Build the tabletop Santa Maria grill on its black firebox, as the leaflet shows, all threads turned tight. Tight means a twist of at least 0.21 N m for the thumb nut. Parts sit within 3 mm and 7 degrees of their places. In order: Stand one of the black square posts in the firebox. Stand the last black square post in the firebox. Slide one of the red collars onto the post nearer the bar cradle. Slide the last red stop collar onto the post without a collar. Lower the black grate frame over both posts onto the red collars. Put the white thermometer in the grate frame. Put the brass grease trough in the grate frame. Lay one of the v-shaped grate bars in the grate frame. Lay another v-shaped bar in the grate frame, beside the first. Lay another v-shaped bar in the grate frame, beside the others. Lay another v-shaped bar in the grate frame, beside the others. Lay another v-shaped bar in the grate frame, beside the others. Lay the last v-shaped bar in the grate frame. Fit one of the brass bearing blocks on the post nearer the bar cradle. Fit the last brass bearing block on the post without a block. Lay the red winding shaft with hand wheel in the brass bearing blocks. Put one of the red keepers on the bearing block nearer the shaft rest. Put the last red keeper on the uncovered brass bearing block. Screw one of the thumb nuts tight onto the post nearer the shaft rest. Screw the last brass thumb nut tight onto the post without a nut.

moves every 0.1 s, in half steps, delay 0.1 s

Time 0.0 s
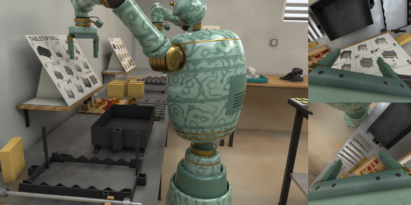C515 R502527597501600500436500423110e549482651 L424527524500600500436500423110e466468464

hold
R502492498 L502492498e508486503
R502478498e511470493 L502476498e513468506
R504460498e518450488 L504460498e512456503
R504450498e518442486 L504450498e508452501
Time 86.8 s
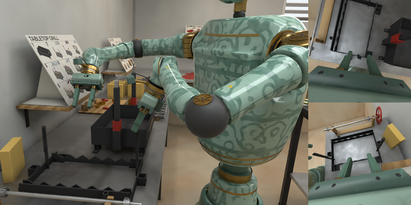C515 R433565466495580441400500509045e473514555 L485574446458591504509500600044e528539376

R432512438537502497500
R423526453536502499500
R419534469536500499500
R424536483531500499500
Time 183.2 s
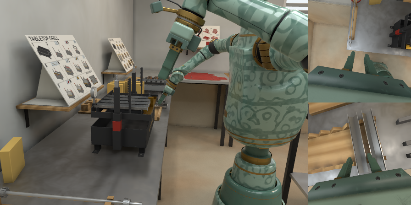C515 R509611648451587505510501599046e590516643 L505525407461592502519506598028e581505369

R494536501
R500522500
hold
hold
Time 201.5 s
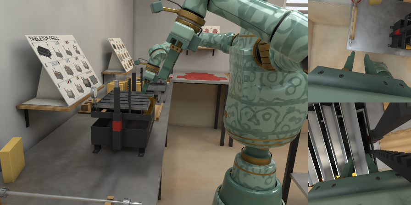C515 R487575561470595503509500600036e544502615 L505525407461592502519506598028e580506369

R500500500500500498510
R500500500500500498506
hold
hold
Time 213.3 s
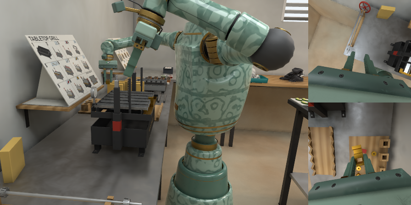C515 R432571630505597475402500480024e498503659 L482525411462592492493506600028e565505394

R528448452500462498500
R528448452500462500500
R530450452498462500500
R531452450498462498500
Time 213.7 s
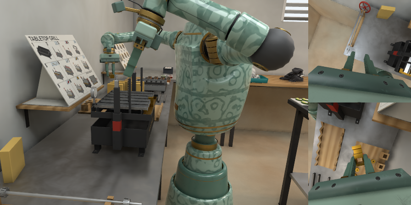C515 R438561620511597477411500454024e498500659 L482525411462592491493506600028e565505394

R531452449500462498500
R531452449500462500500
R531454447500462500500e490472488
R531456447500462498500e485468483
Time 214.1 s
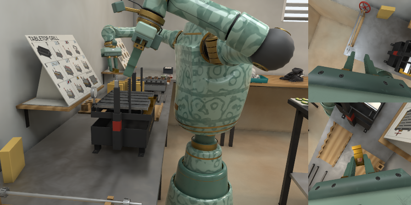C515 R444551610517597481427500432024e496496657 L482525411462592491493506600028e565505394

R531456447500462498500
R533456447498464498500
R533458447498464500500
R533460447500462500500
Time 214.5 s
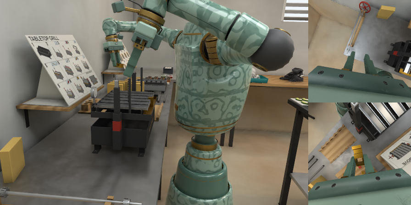C515 R451542598522597487448500415024e493490653 L482525411462592492493506600028e565505394

R534460445500462500500
R534460443500464500500
R534466443500464498500
R534472443498464498500
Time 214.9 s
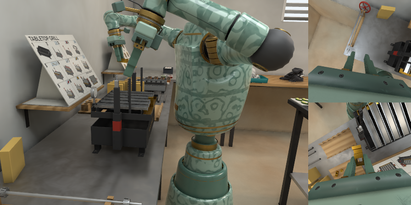C515 R458535587525597494473501404024e488484647 L482525411462592491493506600028e565505394

R526486454498470500500
R520500467500476500500
R511504484500486500500
hold
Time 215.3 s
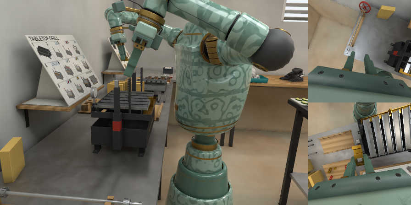C515 R462533579526597498490500400024e485481642 L482525411462592492493506600028e565505394

hold
hold
hold
R518500499500500498500
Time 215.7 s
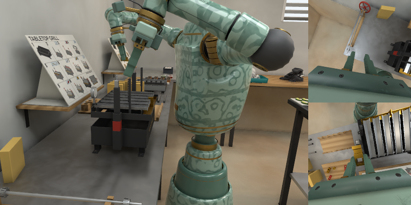C515 R462533579525597498491500400024e485481642 L482525411462592492493506600028e565505394

R537502498501502496500
R547502496499502496500
R549504496499502496500
R543510497501502496500e509502510
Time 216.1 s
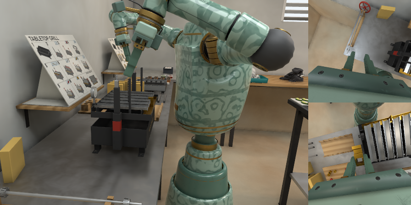C515 R470534579528596497490500401024e487483645 L482525411462592492493506600028e565505394

R537518498501500496500
R521524497
R508526499
R500520500
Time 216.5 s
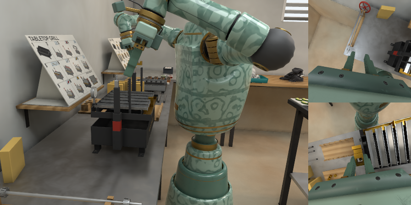C515 R475539578529596497490500401024e487485646 L482525411462592492493506600028e565505394

R498514502
R500512500
R502512500
R502508500
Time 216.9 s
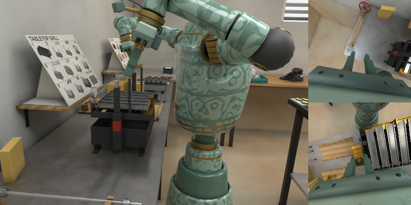C515 R475542578529596497490500401024e486486646 L482525411462592492493506600028e565505394

hold
hold
hold
R500508500
R500520500
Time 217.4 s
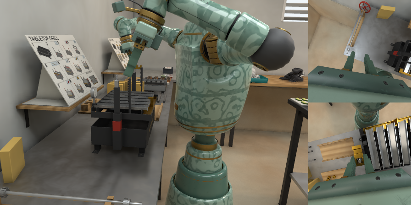C515 R475544578529596497490500401024e486487646 L482525411462592492493506600028e565505394

R500524500
R500520500
R502510500
R502502500
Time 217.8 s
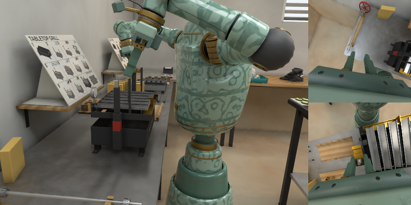C515 R475548578529596497490500401024e486489646 L482525411462592492493506600028e565505394

hold
R502500502500500498500
hold
hold
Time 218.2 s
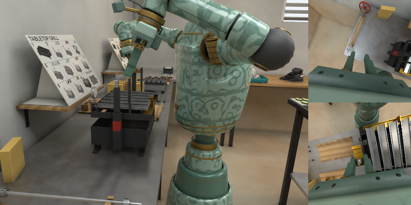C515 R475548578530596497490500401024e486489646 L482525411462592492493506600028e565505394

R500502500500500500510
R500502500500500500509
R500500500
hold
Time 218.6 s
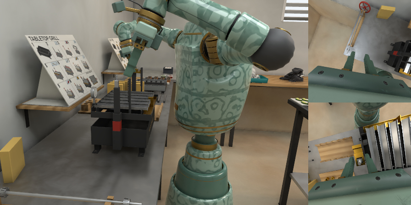C515 R475548578530595497490500401033e486489646 L482525411462592492493506600028e565505394

hold
R502498500
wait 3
R500474500
R500446500
R499424504500502502500
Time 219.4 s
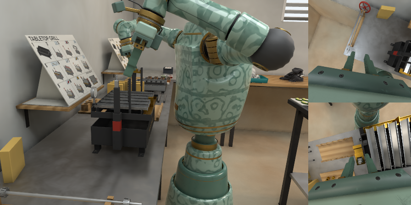C515 R475542578529596497490500401033e486487646 L482525411462592492493506600028e565505394

R498422514500506502500
R484450546502510502500
R470488580501514504505
R463520595501518506500
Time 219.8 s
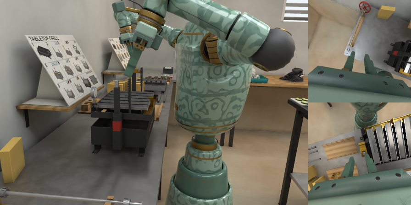C515 R472532587527596495483500402033e493485652 L482525411462592492493506600028e565505394

R463538595503518507500
R464548591505516507500
R464550589505516507500
R464554589505518509500
